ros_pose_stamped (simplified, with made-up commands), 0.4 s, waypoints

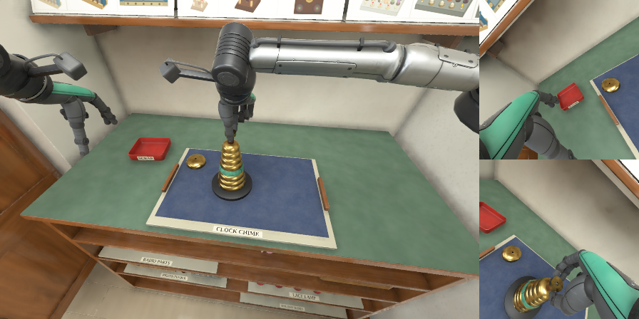R 556 -4 216, -1 0 -100, 100 -9 -1, 26, tips 15 27 124, 24 68 125, 6 68 125, -10 40 64, -22 39 58. L 537 301 234, 0 1 -100, -100 0 0, 96, tips 15 12 123, 24 -105 124, 6 -106 125, -10 -40 66, -21 -39 60. Base. Camera 163 -4 484, 73 -4 -68, -5 -100 1
right_pose: {position: {x: 0.5560, y: -0.0038, z: 0.2162}, orientation: {x: -0.739, y: -0.674, z: 0.001, w: 0.004}}
right_gripper: {position: 0.0260}
right_thumb: {thumb_x: 0.0150, thumb_y: 0.0268, thumb_z: 0.1239}
right_index: {index_x: 0.0241, index_y: 0.0677, index_z: 0.1251}
right_middle: {middle_x: 0.0064, middle_y: 0.0679, middle_z: 0.1252}
right_ring: {ring_x: -0.0101, ring_y: 0.0399, ring_z: 0.0642}
right_little: {little_x: -0.0216, little_y: 0.0388, little_z: 0.0580}
left_pose: {position: {x: 0.5375, y: 0.3008, z: 0.2336}, orientation: {x: -0.706, y: 0.708, z: 0.006, w: 0.004}}
left_gripper: {position: 0.0960}
left_thumb: {thumb_x: 0.0151, thumb_y: 0.0123, thumb_z: 0.1230}
left_index: {index_x: 0.0238, index_y: -0.1054, index_z: 0.1243}
left_middle: {middle_x: 0.0059, middle_y: -0.1062, middle_z: 0.1253}
left_ring: {ring_x: -0.0101, ring_y: -0.0398, ring_z: 0.0663}
left_little: {little_x: -0.0214, little_y: -0.0391, little_z: 0.0600}
base: {forward: 0.0000, left: 0.0000, turn_left: 0.000}

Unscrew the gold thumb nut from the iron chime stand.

right_pose: {position: {x: 0.5560, y: -0.0027, z: 0.2173}, orientation: {x: -0.892, y: -0.451, z: 0.002, w: 0.000}}
right_gripper: {position: 0.0187}
right_thumb: {thumb_x: 0.0153, thumb_y: 0.0338, thumb_z: 0.1231}
right_index: {index_x: 0.0232, index_y: 0.0638, index_z: 0.1252}
right_middle: {middle_x: 0.0066, middle_y: 0.0623, middle_z: 0.1243}
right_ring: {ring_x: -0.0103, ring_y: 0.0404, ring_z: 0.0652}
right_little: {little_x: -0.0208, little_y: 0.0389, little_z: 0.0588}
left_pose: {position: {x: 0.5374, y: 0.3009, z: 0.2337}, orientation: {x: -0.706, y: 0.708, z: 0.006, w: 0.004}}
left_thumb: {thumb_x: 0.0151, thumb_y: 0.0120, thumb_z: 0.1231}
left_index: {index_x: 0.0235, index_y: -0.1055, index_z: 0.1243}
left_middle: {middle_x: 0.0055, middle_y: -0.1062, middle_z: 0.1253}
left_ring: {ring_x: -0.0103, ring_y: -0.0397, ring_z: 0.0671}
left_little: {little_x: -0.0216, little_y: -0.0394, little_z: 0.0597}
base: {forward: 0.0000, left: 0.0001, turn_left: 0.000}
